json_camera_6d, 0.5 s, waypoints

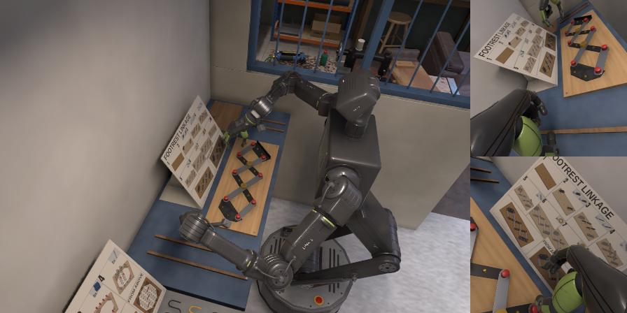R 3 -51 1479, -4 70 72, -99 4 -9, 46, tips 15 16 124, 24 77 125, 6 77 125, -10 40 66, -21 39 60. L -132 268 1173, -4 70 71, 17 71 -68, 18, tips 17 -24 106, 17 -70 108, 6 -43 74, -10 -40 66, -21 -39 60. Base. Camera 1950, 4 -70 -71
{"right": {"position": [0.003, -0.051, 1.479], "rotation": [0.096, 0.715, -0.692, -0.995, 0.043, -0.094], "gripper": 0.046, "thumb": [0.015, 0.016, 0.124], "index": [0.024, 0.077, 0.125], "middle": [0.006, 0.077, 0.125], "ring": [-0.010, 0.040, 0.066], "little": [-0.021, 0.039, 0.060]}, "left": {"position": [-0.132, 0.268, 1.173], "rotation": [0.984, -0.097, 0.146, 0.172, 0.708, -0.685], "gripper": 0.018, "thumb": [0.017, -0.024, 0.106], "index": [0.017, -0.070, 0.108], "middle": [0.006, -0.043, 0.074], "ring": [-0.010, -0.040, 0.066], "little": [-0.021, -0.039, 0.060]}, "base": [0.000, 0.000, 0.000]}

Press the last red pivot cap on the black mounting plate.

{"right": {"position": [-0.002, -0.141, 1.547], "rotation": [0.095, 0.717, -0.691, -0.995, 0.043, -0.092], "gripper": 0.046, "thumb": [0.015, 0.016, 0.124], "index": [0.024, 0.077, 0.125], "middle": [0.006, 0.077, 0.126], "ring": [-0.010, 0.040, 0.066], "little": [-0.021, 0.039, 0.060]}, "left": {"position": [-0.132, 0.268, 1.173], "rotation": [0.984, -0.097, 0.146, 0.171, 0.708, -0.685], "gripper": 0.018, "thumb": [0.016, -0.023, 0.106], "index": [0.017, -0.071, 0.108], "middle": [0.006, -0.043, 0.074], "ring": [-0.010, -0.040, 0.065], "little": [-0.021, -0.039, 0.060]}, "base": [0.000, 0.000, 0.000]}
